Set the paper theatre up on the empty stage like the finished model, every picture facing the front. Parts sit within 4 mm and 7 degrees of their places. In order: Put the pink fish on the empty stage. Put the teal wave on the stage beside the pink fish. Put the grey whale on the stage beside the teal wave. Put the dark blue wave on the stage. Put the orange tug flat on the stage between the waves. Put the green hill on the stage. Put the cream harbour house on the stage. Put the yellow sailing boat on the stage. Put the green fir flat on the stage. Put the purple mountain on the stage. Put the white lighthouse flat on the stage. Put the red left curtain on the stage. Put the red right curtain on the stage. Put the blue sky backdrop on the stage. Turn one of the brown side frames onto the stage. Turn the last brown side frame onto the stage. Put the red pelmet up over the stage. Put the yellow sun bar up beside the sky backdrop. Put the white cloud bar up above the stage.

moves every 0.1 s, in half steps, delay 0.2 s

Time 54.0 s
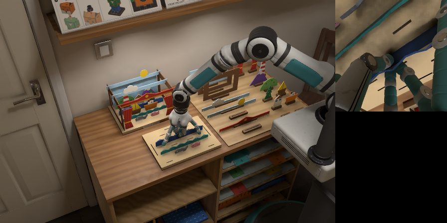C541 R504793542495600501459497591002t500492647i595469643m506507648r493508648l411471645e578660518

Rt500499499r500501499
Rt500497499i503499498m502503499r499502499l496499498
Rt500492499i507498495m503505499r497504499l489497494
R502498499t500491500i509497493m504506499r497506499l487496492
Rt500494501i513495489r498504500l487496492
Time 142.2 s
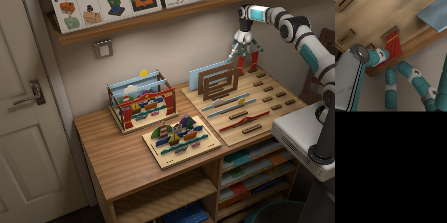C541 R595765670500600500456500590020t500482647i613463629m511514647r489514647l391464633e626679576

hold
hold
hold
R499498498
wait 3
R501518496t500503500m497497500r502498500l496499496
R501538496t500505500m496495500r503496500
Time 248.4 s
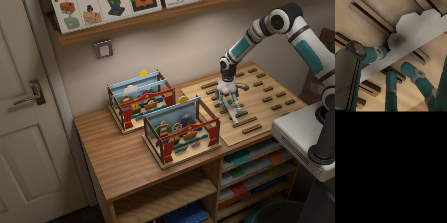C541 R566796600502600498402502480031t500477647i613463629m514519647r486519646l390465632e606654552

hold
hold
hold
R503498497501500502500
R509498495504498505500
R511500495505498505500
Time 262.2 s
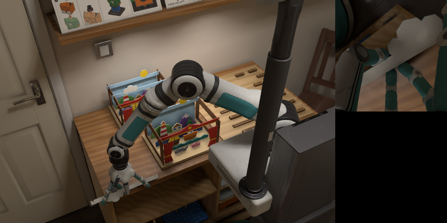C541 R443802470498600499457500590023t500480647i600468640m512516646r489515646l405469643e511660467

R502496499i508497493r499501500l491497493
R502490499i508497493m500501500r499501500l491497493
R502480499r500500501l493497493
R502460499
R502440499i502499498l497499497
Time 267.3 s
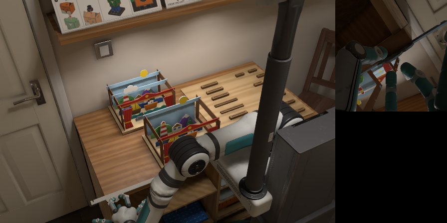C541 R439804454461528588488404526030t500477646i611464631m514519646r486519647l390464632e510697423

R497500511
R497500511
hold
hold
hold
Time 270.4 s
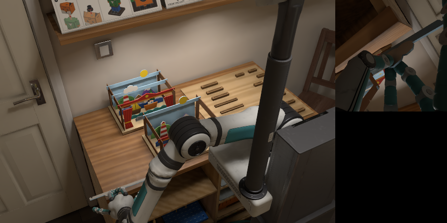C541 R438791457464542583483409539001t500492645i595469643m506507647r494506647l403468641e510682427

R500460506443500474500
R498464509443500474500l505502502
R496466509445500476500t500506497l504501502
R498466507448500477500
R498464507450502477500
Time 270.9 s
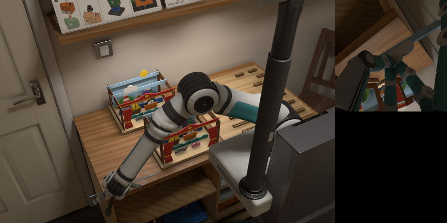C541 R438782458479584549466446577001t500492645i593469644m506507647r494506647l408470644e517654443

R498460509452502478500
R498458507453500480500
R499466504464500483500
R499478502476500488500
hold
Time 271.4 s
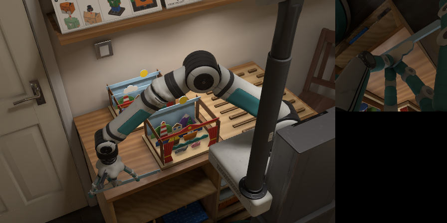C541 R437772459496600508460492591001t500492645i593469644m506507647r494507647l410471645e520646458

R502496499
hold
hold
R505482503
R510466507
R523450523
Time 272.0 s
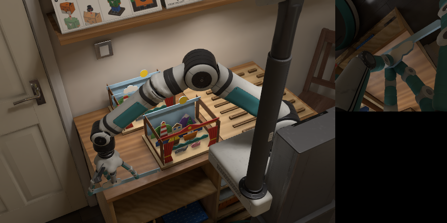C541 R437770458500600500460500592001t500492645i593469644m506507647r494507647l410471645e520647461

R538440539
R556436559
R569436574
R575438583
R578442586t500505497r507492494l501500500
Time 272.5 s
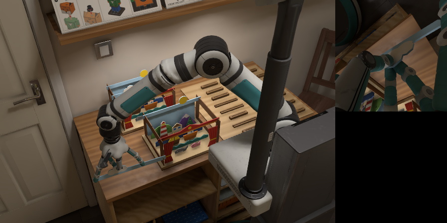C541 R445757467500600500460500592001t500492645i593469644m506507647r494507647l410471645e530636465

R577446590
R577450595
R575456597504498499500
R574462600508496498500
R576470601510494497500
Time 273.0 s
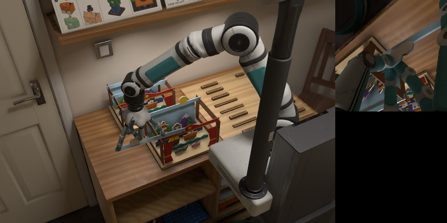C541 R466741492499600500460500592001t500492645i593469644m506507647r494506647l411471645e550623472

R577482603508494498500
R574500602
R569520599
R554538582
R540550560
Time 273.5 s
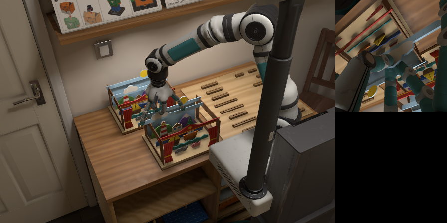C541 R486736520500600505456496590001t500492645i593469644m506507647r494506647l411471645e563619476

R524548533504500499500r508492493
R512536513
R504518501
R504506499
hold
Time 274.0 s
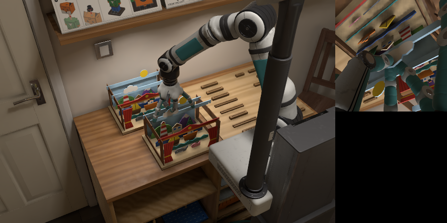C541 R495747534500600506456495590001t500492645i593469644m506507647r494506646l411471645e560621483

hold
hold
R497500497501500498500
R495502495502498493500
R495502495502498493500
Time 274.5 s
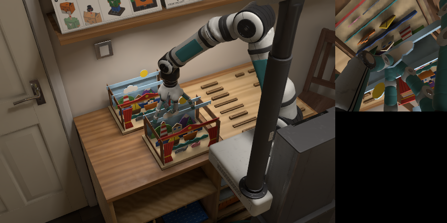C541 R495748534501600507457494590001t500492645i593469644m506506647r494506646l411471645e560621484

R497500497
R501502498
R504506499
R504508499
R504510499
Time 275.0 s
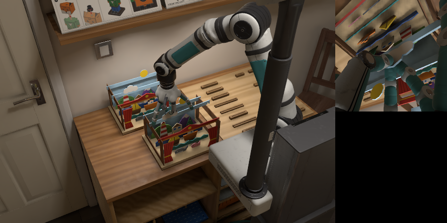C541 R494749533504600508456495589001t500492645i593469644m506506647r494506646l411471645e557623484

R502510499
R502508499
R502508499
R504510499
R504508499
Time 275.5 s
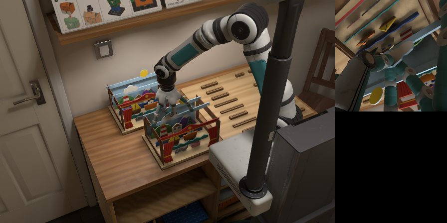C541 R494753533504600508456495589001t500492645i593469644m506506647r494506646l411471645e556623485

hold
hold
R504498501
R507498502
R506498500
R504498499498500501500
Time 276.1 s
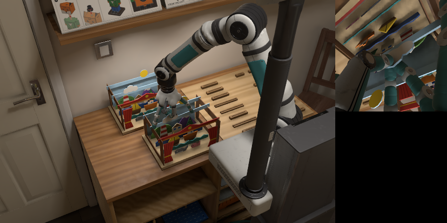C541 R494754533504600508456495589001t500492645i593469644m506506647r494506646l411471645e555624486

R504500499497500503500
R504502501497500505500
R507502502498500507500
R504504501
R504504499499498502500
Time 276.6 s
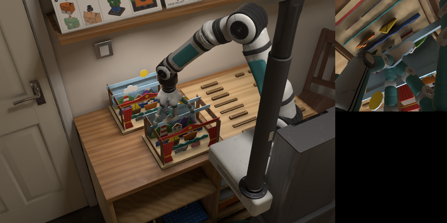C541 R495755534503600506456496590001t500492645i593469644m506506647r494506646l411471645e555624486

R504504499499498502500
R501502498
R499500496
R499500498
Rt500504498r509491493
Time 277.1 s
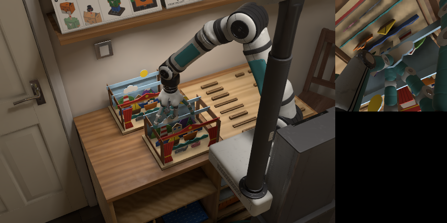C541 R495756534500600505455496589001t500492645i593469644m506506647r494506646l411471645e556624487

hold
R504500499
hold
hold
Rt500503499m495496497r506495496
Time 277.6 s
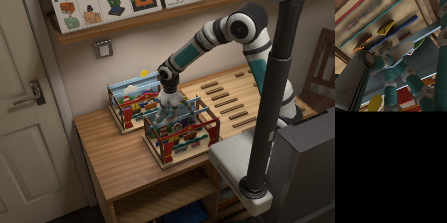C541 R494756533500600505455496589001t500491645i593469644m506506647r494506646l411471645e555624487

Rt500501499m499499499r501499499
Rt500499500m500501500r500501500
Rm500501500r500501500
Rt500499500m500501500r500501500
Rt500499500m500501500r499501500
Rt500496499m502503499r498503499
Rt500492500i508498495m503506499r496506499l490497495
Rt500493501i513496491r496506500l487496492
Rt500496501i514496490r497505501l487496492
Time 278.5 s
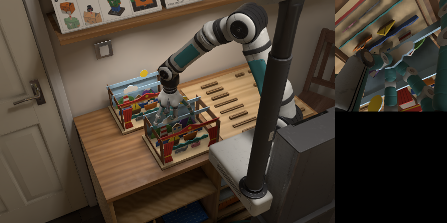C541 R495756533500600505455496589006t500489646i593469644m508508647r493508647l411471645e555624487

R502492499i512496490m501503501r499503501l487496491
R502476499i508497493
R509460502i506498495l493498494
R525444508l494498495
R546438516
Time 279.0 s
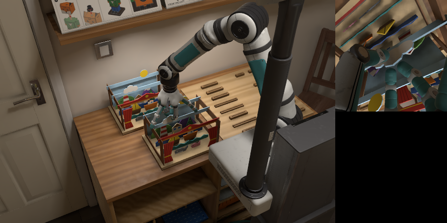C541 R494754534500600505455496589019t500482646i609464632m511514647r490514647l393465634e556623486

R575446529
R598460539498500501500
R609478542
R611492541498502499500
R613498541
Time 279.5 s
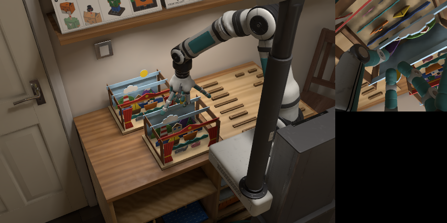C541 R510741540499600504455496589020t500482646i613463629m511514647r490514647l387463629e570618480

R614498543498500499500
R614498543
R613498541497500497500
R611498541
R607500541
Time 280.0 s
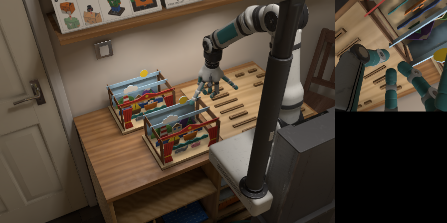C541 R541739551498600502455498589020t500482646i613463629m511514647r490514647l387463629e580616478

R593500536499500498500
R575500529
R554504522
R537504513
R518502505
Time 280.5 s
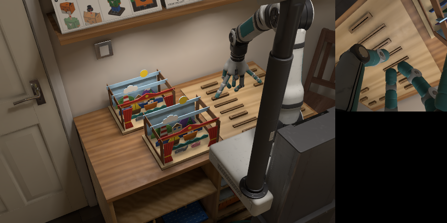C541 R567739561499600500455500589020t500482646i613463629m511514647r490514647l387463629e585616481

hold
hold
hold
hold
hold
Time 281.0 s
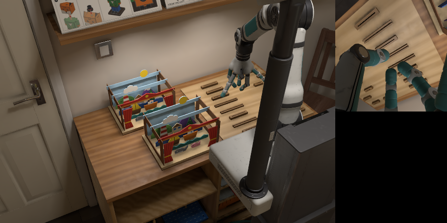C541 R572740563500600500455500589020t500482646i613463629m511514647r490514647l387463629e585616483

hold
hold
hold
hold
hold
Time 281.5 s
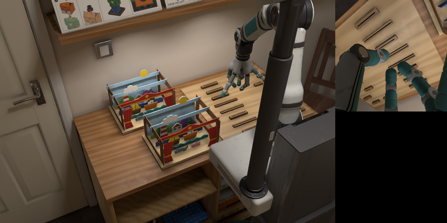C541 R572740563500600500455500589020t500482646i613463629m511514647r490514647l387463629e585616483

hold
hold
hold
hold
hold
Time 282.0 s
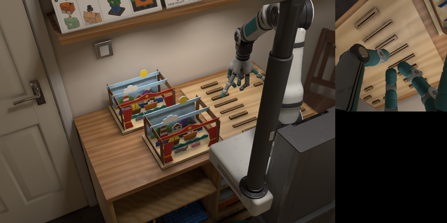C541 R572740563500600500455500589020t500482646i613463629m511514647r490514647l387463629e585616483

done
